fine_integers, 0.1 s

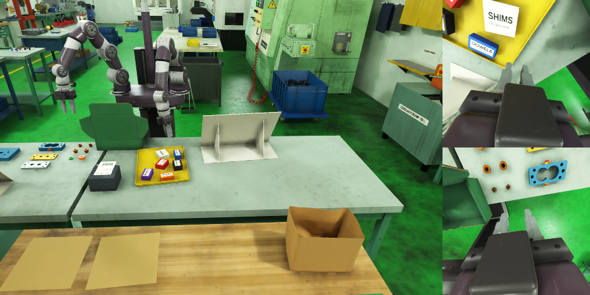R 324 -419 1061, 6 0 -100, 0 -100 0, 36. L 421 137 954, -1 12 -99, -89 -46 -4, 22. Base. Camera 1906 307 1695, -87 8 -49, 8 100 2
32419,-41870,106131,-31403,71,-885,3645,42071,13745,95380,-26053,15730,1111,2177,0,0,0

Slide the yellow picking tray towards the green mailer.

32429,-41855,106124,-31402,72,-863,3645,42192,14739,92391,-22900,19391,2318,2177,4,12,-1
